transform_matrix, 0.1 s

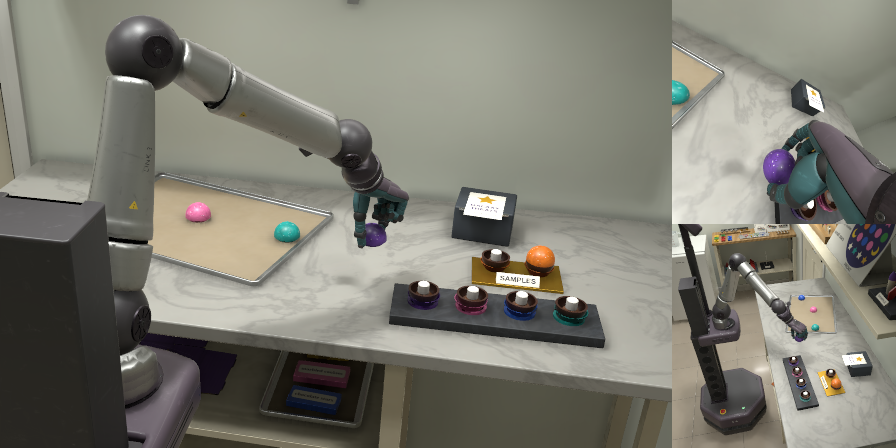R 491 -315 113, 0 0 -100, 88 -47 0, 32, tips 15 13 124, 15 76 125, 7 45 63, -10 43 56, -22 41 51. Base. Camera -783 -416 763, 89 12 -45, 15 -99 4
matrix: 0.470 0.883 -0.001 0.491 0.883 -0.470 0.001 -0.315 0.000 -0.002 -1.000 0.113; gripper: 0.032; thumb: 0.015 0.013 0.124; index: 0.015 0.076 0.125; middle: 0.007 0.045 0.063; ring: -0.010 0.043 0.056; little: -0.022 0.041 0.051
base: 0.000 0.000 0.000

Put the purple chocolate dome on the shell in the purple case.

matrix: 0.487 0.873 -0.002 0.457 0.873 -0.487 0.000 -0.373 -0.001 -0.002 -1.000 0.107; gripper: 0.017; thumb: 0.016 0.027 0.123; index: 0.016 0.062 0.123; middle: 0.007 0.044 0.063; ring: -0.011 0.043 0.056; little: -0.021 0.041 0.051
